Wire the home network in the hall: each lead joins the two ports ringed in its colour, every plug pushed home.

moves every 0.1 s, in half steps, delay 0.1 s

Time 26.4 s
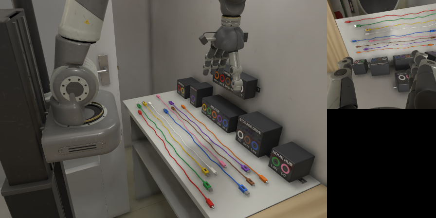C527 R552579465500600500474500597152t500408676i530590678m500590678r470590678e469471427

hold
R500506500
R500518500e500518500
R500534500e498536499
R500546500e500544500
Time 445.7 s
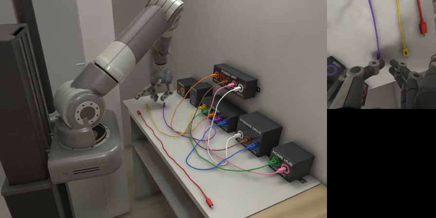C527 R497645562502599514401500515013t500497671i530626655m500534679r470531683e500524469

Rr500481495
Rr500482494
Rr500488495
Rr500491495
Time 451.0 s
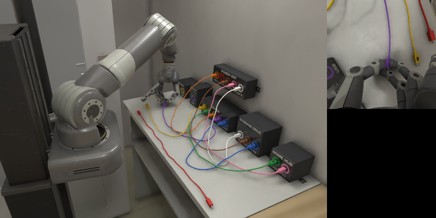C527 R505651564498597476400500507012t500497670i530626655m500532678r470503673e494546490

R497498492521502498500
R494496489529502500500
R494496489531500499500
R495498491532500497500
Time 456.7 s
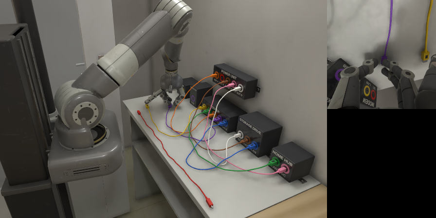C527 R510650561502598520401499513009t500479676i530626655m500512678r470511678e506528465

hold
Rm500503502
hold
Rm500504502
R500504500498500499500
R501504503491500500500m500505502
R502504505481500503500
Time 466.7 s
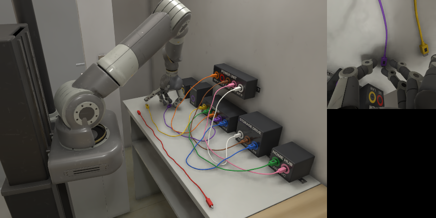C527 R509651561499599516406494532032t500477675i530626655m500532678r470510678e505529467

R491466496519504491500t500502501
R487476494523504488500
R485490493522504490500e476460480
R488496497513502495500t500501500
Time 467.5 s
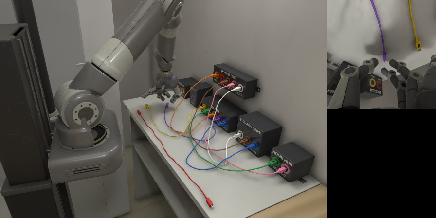C527 R506645561508594533406496534030t500479676i530626655m500532678r470510678e500518461

hold
Rt500499500m500501500r500502500
Rt500488504m500510503r500517505
Rt500466507i500499501m500529505r500547507
Rt500446504m500545502r500591491
Rt500442497m500546497r500592476
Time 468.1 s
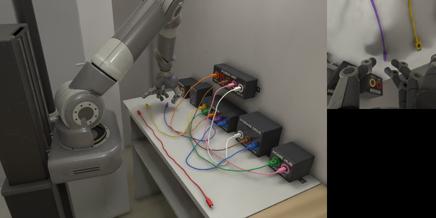C527 R506645561508594533406496534068t500460682i530626656m500551683r470542686e500518461

Ri500499501m500531495r500563473
Rt500478494
Rt500489496r500511491
Rr500505496
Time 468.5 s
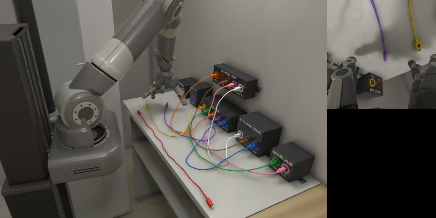C527 R506645561508594533406496534152t500412678i530625657m500590678r470620660e500518461

Rt500501498m500495500r500503498
Rt500510499m500488500
Rt500510499m500489500
Rt500510499m500490499
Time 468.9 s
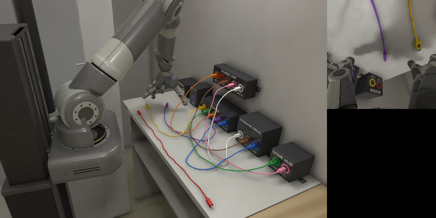C527 R506645561508594533406496534142t500416677i530625657m500581679r470625657e500518461

Rt500508499m500490499
Rt500507500m500489500
Rt500506500m500488500
Rt500507500m500488500
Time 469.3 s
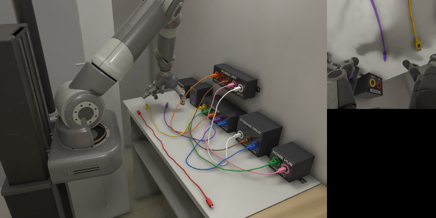C527 R506645561508594533406496534119t500425676i530625657m500568678r470624657e500518461

Rt500507500m500488500
Rt500508500m500488500
Rt500508500m500488500
Rt500509500m500488495
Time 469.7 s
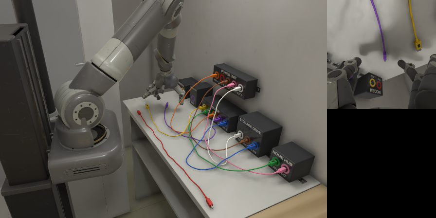C527 R506645561508594533406496534097t500433676i530625657m500553678r470624657e500518461

Rt500509499m500488489
Rt500510499m500487483
Rt500510500m500489487
Rt500510499m500489493
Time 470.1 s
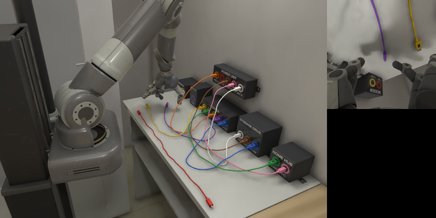C527 R506645561508594533406496534069t500443676i530625657m500536664r470624657e500518461

Rt500512492m500490498
Rt500512488m500495500
Rt500513484m500495500
Rt500512488m500496500
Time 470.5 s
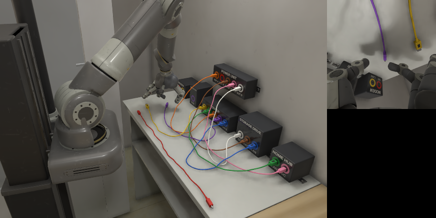C527 R506645561508594533406496534044t500459667i530625657m500526660r470624657e500518461

Rt500509494
Rt500506498
Rt500505500
Rt500505501
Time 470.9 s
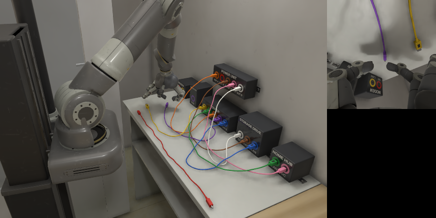C527 R506645561508594533406496534029t500470657i530625657m500522660r470624657e500518461

Rt500504500i500499501m500497499
Rt500508497i500496503m500489495r500495504
Rt500502499i500499500m500497499r500499500
Rt500506498i500497502m500492497r500496504
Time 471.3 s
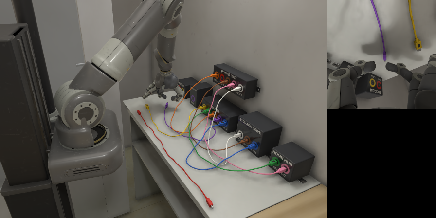C527 R506645561508594533406496534017t500476656i530622659m500516657r470622659e500518461

Rt500499502i500503498m500507503r500503497
hold
hold
Rm500503501r500505496
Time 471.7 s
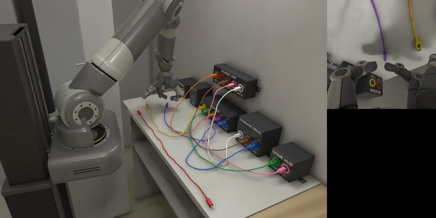C527 R506645561508594533406496534021t500476658i530625657m500521660r470620661e500518461

Rr500505496
hold
hold
Rm500501501
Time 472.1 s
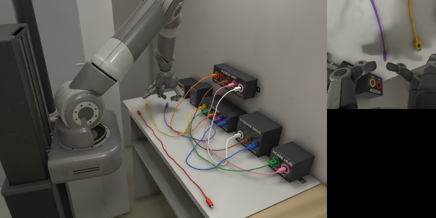C527 R506645561508594533406496534023t500475658i530624658m500522660r470624657e500518461

Rt500491509m500509508
Rt500472519m500531519
Rt500448519m500550518
Rt500444509m500555508
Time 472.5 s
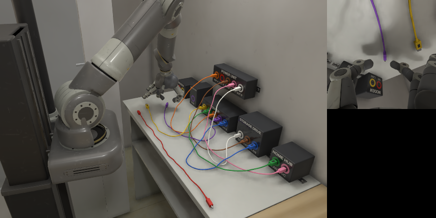C527 R506645561508594533406496534079t500450676i530624658m500552679r470625657e500518461

hold
Rt500477496m500519497
hold
hold
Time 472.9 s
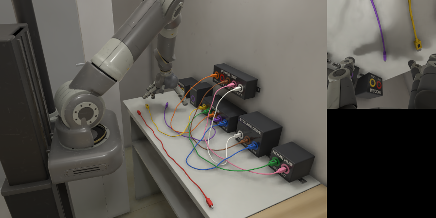C527 R506645561508594533406496534152t500409676i530624658m500590678r470625657e500518461

Rt500503499i500502498m500500498r500494505
Rt500505501m500491503r500485512
Rt500530509m500480506r500483513
Rt500531508i500503497m500480505r500483512
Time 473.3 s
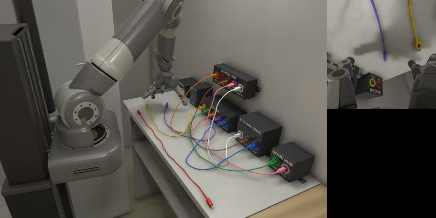C527 R506645561508594533406496534142t500416679i530624658m500581681r470613667e500518461

Rt500532507m500479504r500481511
Rt500525503m500479503r500481510
Rt500519501m500479502r500480509
Rt500514500m500479501r500480508
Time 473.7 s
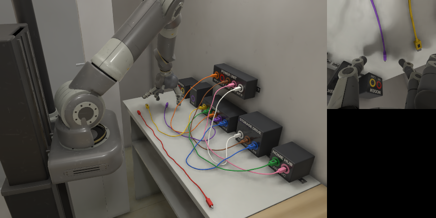C527 R506645561508594533406496534081t500450686i530624657m500555685r470590680e500518461

Rt500511498m500479499r500480507
Rt500512497m500480498r500479505
Rt500512496m500480497r500479504
Rt500513495m500480496r500479503
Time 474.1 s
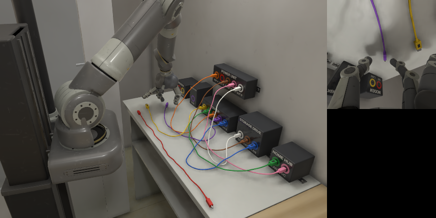C527 R506645561508594533406496534042t500464683i530624657m500529684r470564687e500518461

Rt500513495m500501498r500507497
Rt500511494m500487495r500506498
Rr500479500
Rr500479501
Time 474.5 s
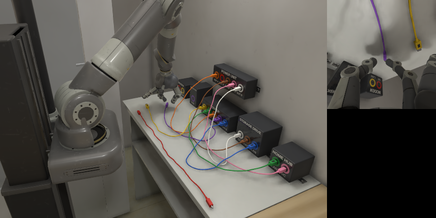C527 R506645561508594533406496534014t500478677i530624657m500515679r470559687e500518461

Rr500479500
Rr500479498
Rr500479497
Rr500482497
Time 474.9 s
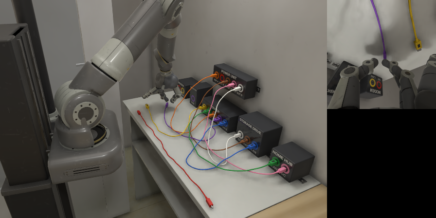C527 R506645561508594533406496534008t500479676i530625657m500511678r470529686e500518461

Rr500488497
Rr500492497
Rr500494497
Rr500495497
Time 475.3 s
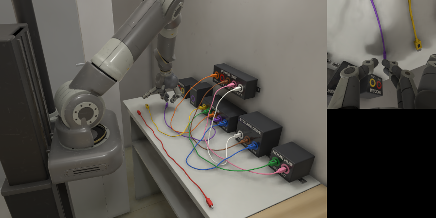C527 R506645561508594533406496534008t500479676i530625657m500511678r470515682e500518461

Rr500495497
R498500499498498499500r500495496
R496504505485488500500r500496496
R492508507474480499500
R490512508480486500500r500499499
